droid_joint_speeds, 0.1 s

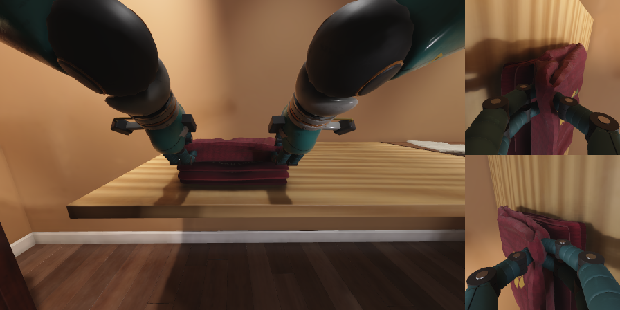R joints 115 57 -98 134 -152 88 114, 538 -107 87, 83 -1 -56, -56 0 -83, 3, tips 0 -16 146, 12 5 146, -12 4 147. L joints 118 57 -102 134 -153 87 117, 534 102 89, 83 -1 -56, 56 1 83, 3, tips 0 17 146, 12 -4 147, -12 -3 146. Torso joints 390. Base. Head 0 14. Camera 190 0 165, 97 0 -24, 0 -100 0

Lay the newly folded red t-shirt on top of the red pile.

[-0.04, 0.00, -0.02, 0.00, -0.05, 0.00, 0.01, 1.00, 0.000, 0.000, 0.000, 0.000, 0.000, 0.000, 0.000, 0.000, 0.000, -0.04, -0.01, -0.02, 0.00, -0.05, 0.00, 0.01, 1.00, 0.000, 0.000, 0.000, 0.000, 0.000, 0.000, 0.000, 0.000, 0.000, 0.000, 0.000, 0.000, 0.00, 0.00, 0.00]
